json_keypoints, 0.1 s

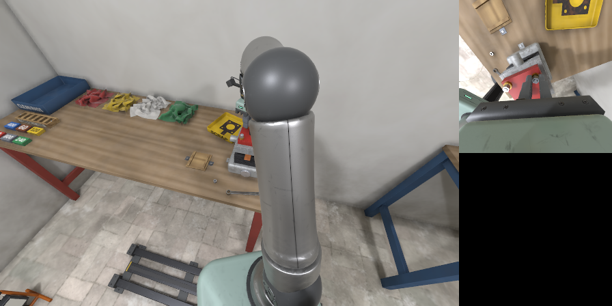R 559 -30 220, 0 0 -100, 71 -70 0, 14. Head -10 48. Camera 10 137 680, 65 -11 -75, -17 -99 0
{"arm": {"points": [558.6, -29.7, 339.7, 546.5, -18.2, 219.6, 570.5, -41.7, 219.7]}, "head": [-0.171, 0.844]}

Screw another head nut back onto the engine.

{"arm": {"points": [558.7, -29.6, 339.7, 546.0, -12.1, 219.6, 571.1, -47.8, 219.7]}, "head": [-0.173, 0.844]}
